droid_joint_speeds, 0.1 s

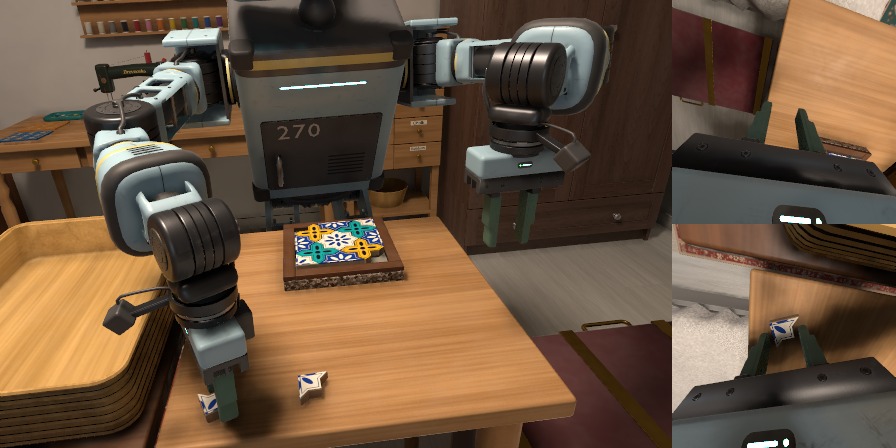R joints 117 18 -93 47 -92 84 -81, 681 -207 22, 0 -3 -100, -94 -34 1, 40. L joints 128 31 -91 82 -85 93 -130, 592 183 141, -1 1 -100, -1 -100 -1, 34. Torso joints 331. Base. Camera 1103 -120 432, -89 13 -43, 16 99 -5

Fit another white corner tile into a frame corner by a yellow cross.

[0.00, 0.01, 0.00, 0.02, 0.00, 0.01, 0.01, 0.86, 0.00, 0.00, 0.00, 0.00, 0.00, 0.00, 0.00, 0.69, 0.000, 0.000, 0.000, 0.00]
